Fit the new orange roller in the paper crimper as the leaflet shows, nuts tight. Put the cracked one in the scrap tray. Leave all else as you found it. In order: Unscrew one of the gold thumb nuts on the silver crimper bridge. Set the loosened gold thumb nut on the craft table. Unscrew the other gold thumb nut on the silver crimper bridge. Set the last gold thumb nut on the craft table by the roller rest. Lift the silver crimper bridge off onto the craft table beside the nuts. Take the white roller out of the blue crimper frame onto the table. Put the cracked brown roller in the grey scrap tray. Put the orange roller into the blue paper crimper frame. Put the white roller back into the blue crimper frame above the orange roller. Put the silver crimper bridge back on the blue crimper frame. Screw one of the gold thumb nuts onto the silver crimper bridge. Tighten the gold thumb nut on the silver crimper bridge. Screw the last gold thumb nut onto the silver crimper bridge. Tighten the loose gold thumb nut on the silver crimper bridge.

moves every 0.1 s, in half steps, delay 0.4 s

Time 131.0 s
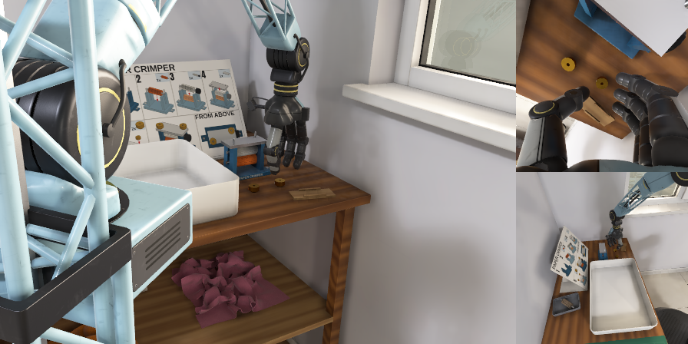C521 R516614562500600500548500588042t500466676i530531678m500532678r470532678e471469487

hold
hold
R500500500
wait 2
R500512500t500502500i500498500m500498500r500498500
R500524500i500499500m500499500r500499500
R500534500t500501500
R500534500t500501500
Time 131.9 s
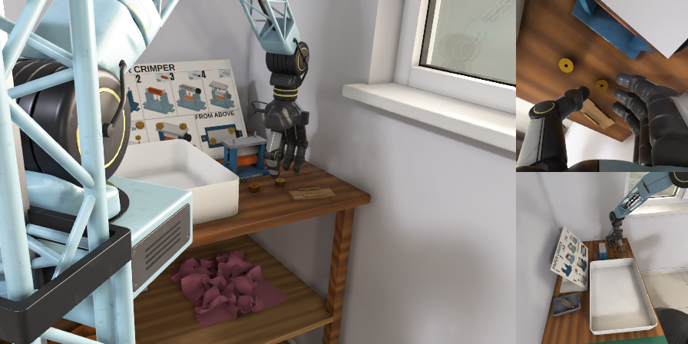C521 R516616562500600500548500588042t500466676i530531678m500532678r470532678e471470487

R499526498t500504499i500498500m500498500r500498500
R500516500t500503500i500497500r500497500
Rt500506500i500494500m500494500r500494500
R500504500t500504500m500492500
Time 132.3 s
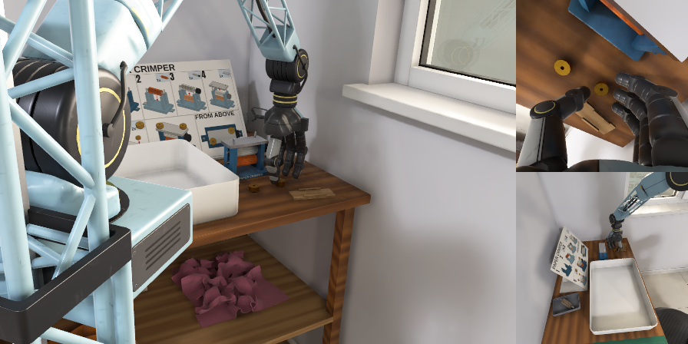C521 R516622562500600500548500588040t500467676i530530678m500531678r470531678e472473489

Rt500504500i500495500m500496500r500496500
Rt500504500i500495500m500496500r500496500
Rt500504500m500497500r500496500
Rt500499500i500501500m500501500r500501500
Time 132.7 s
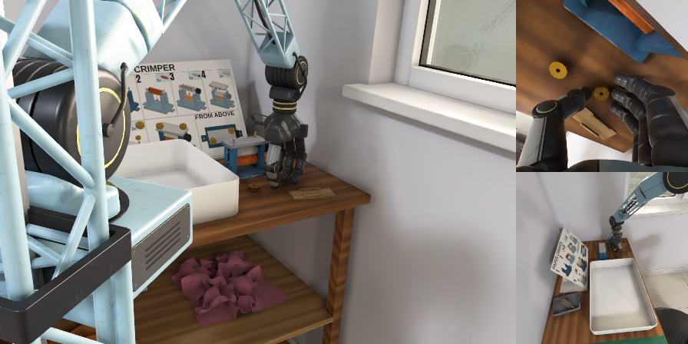C521 R516624562500600500548500588030t500472675i530525678m500525678r470526678e473474490

R500496500t500502499i500500499m500499500r500500499
R500486500t500505498i500499499m500497499r500499499
R500470500
R500452500t500505499i500498500m500496499r500498500
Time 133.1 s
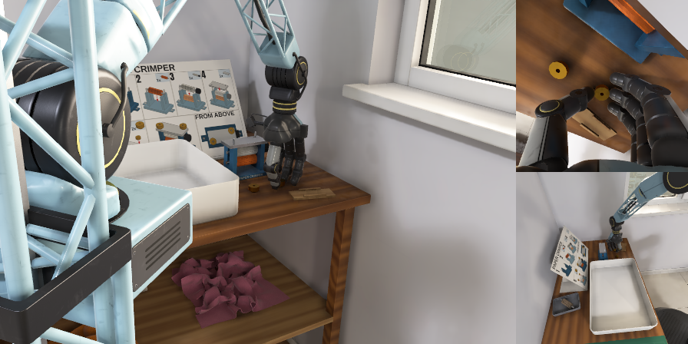C521 R516624562500600500548500588025t500475676i530521678m500523678r470522678e473474490

R500440500
R500436500m500495499
R500436500500496500500i500498500r500499500
R497438506498480501500t500504499m500494498r500499500
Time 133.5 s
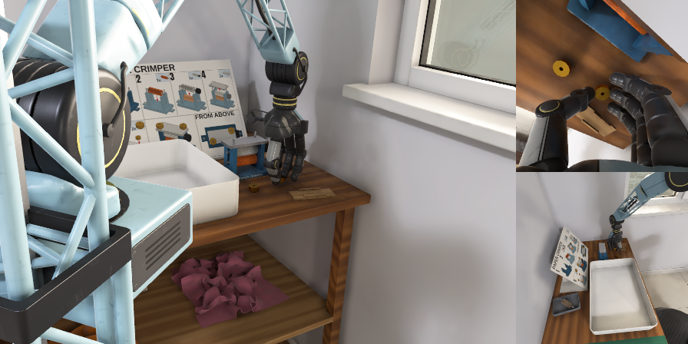C521 R516618562500600500548500588024t500477675i530521677m500523678r470522677e472471488

R493438513498458501500
R487444523500432500500m500493498r500499500e508482480
R481448528501412502500e513486482
R474456536499402503500
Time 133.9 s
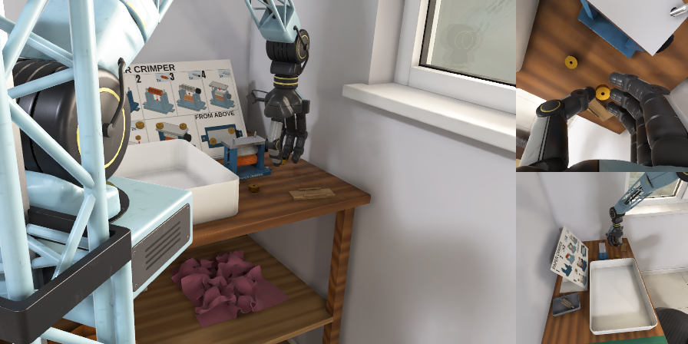C521 R515605562500600500543500591023t500477675i530519677m500524678r470520677e470464483

R474462541498400501500r500499500
R471470547500398500500
R469474548500398500500
R467482549501398502500
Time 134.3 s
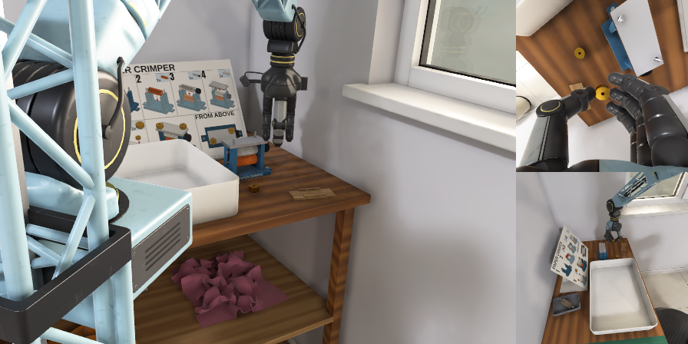C521 R512594568500600500485500599023t500477675i530518677m500523678r470520677e473461480

R466488552501398502500
R467494554500398500500
R466500552500398500500
R470506545501400502500
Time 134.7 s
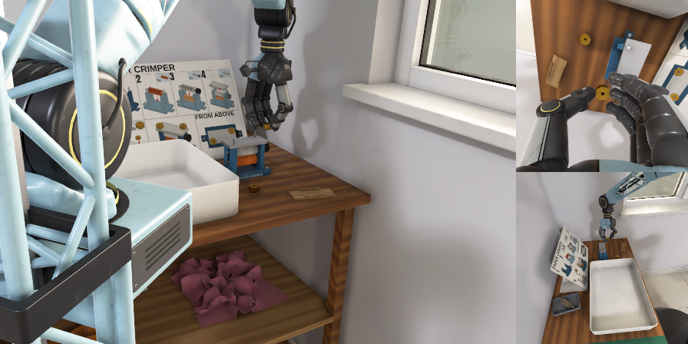C521 R505589578500600500422500562023t500477675i530518677m500523678r470519677e478464480

R476510535501402502500
R484514525500404500500
R491514516500408500500
R495510507501430502500
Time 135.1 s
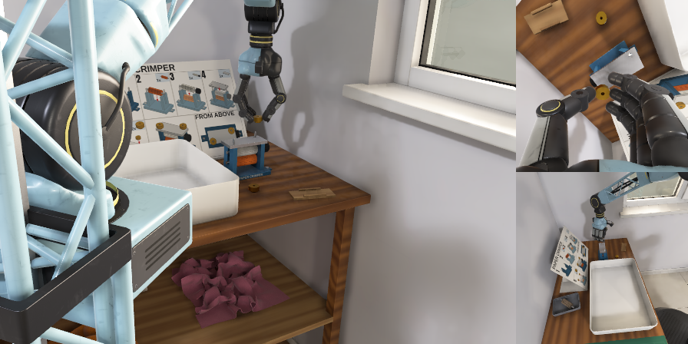C521 R498588589500600500400500492023t500477675i530518677m500523678r470519677e482472485

R499506503503454501500
R500504500502478499500
hold
R498500501500500500500
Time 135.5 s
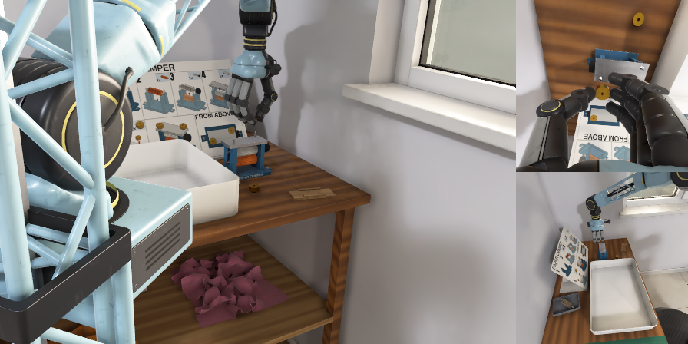C521 R496591593500600499424499435023t500477675i530518677m500523678r470519677e486478486

hold
hold
R505502493
R511504487
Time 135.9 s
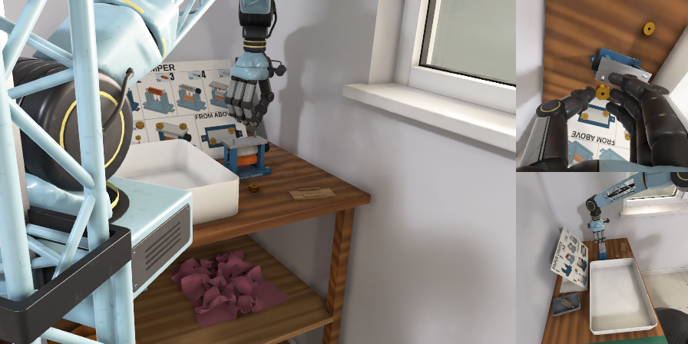C521 R496592593500600500431500427023t500477675i530518677m500523678r470519677e487478486

R514510488
R511518492
R506526494
R503526496
R500520500500498500500
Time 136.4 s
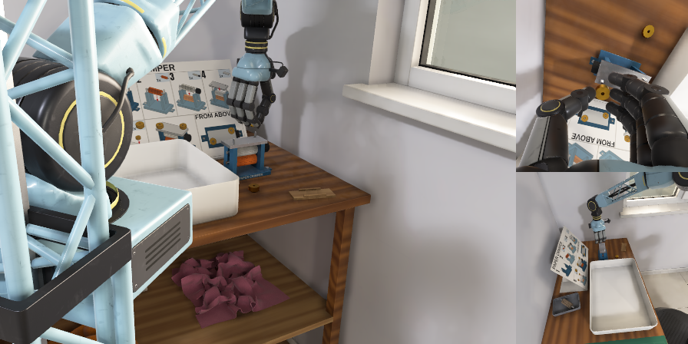C521 R498593591500600500431500428023t500477675i530518677m500523678r470519677e488478485

R500514500
R500508500
hold
hold
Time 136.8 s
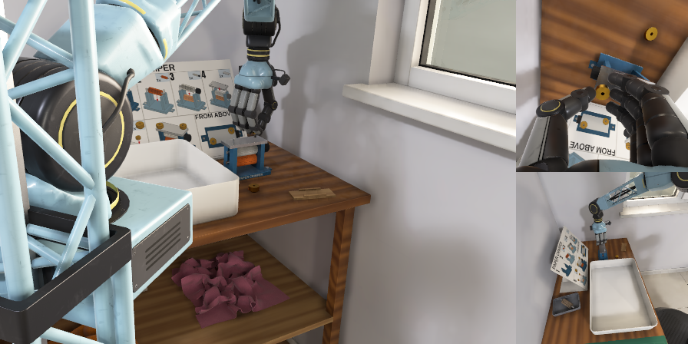C521 R498598590500600500431500427023t500477675i530518677m500523678r470519677e490480486

R500500500500530500500t500507498i500499500m500493498r500499500
R500500500500560500500t500512496i500496499m500491497r500497499
R499500498500582500500t500513496i500495499m500490497r500496499
R499500498500590500500
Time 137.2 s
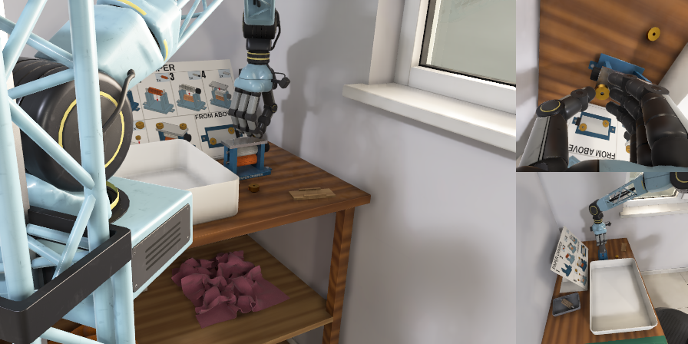C521 R498599590500600500432500427023t500476675i530518677m500523678r470519677e490480486

R499500498500594500500t500511496i500498499
R497500499500596500500t500509497i500501500m500491498r500500501
R497500499499596498500t500507498m500492498r500502501
R497500499499596498500t500505499i500503501
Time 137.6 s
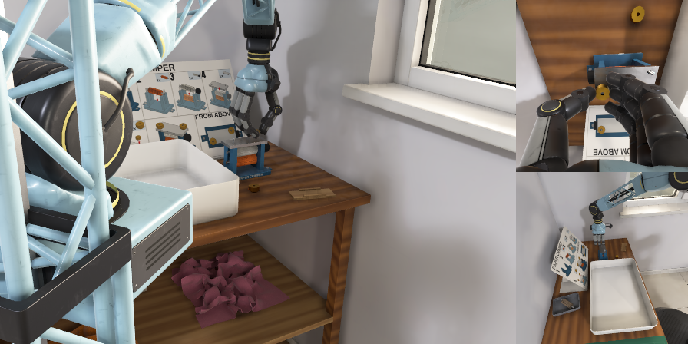C521 R499599590500600500404500472022t500478675i530514676m500523678r470516676e485479488

R497500499500596500500m500493498r500502500
R498500501502596499500t500504499i500502501r500502500
R498502501499594498500t500504499i500502501
R498502501499594498500
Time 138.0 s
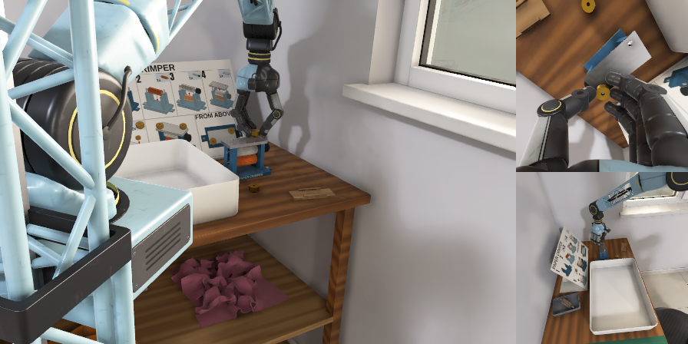C521 R499599590500600500409500541022t500477676i530515676m500523678r470516677e478477490

R500502500500596500500r500501500
R500500500500596500500m500495499
R500502500500596500500
R500502500499596498500
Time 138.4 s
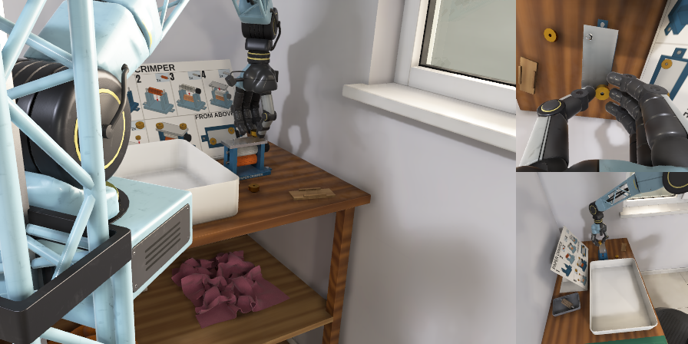C521 R499599590500600500456500590023t500476676i530517677m500522678r470518677e471476492

R500502500499594498500t500505498m500494498e457504513
R500502500500594500500
R500502500502596499500
R500502500499596498500t500506498i500499499r500499500
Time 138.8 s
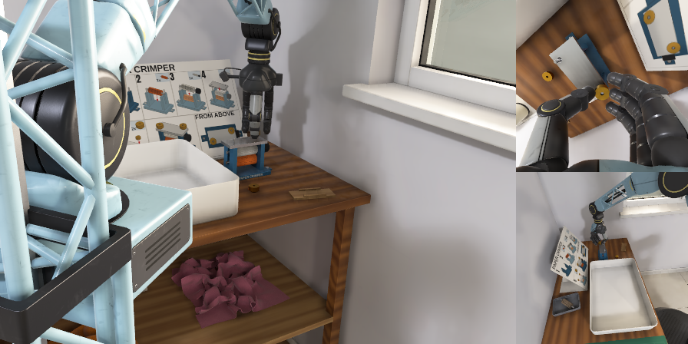C521 R499599590500600500525500597023t500476676i530517677m500523678r470519677e464476494

R501502502499596498500t500507498m500493498
R501502502500596500500t500508497i500499499m500492498r500498499
R502502499500594500500t500509497i500499500
R501502502499594498500
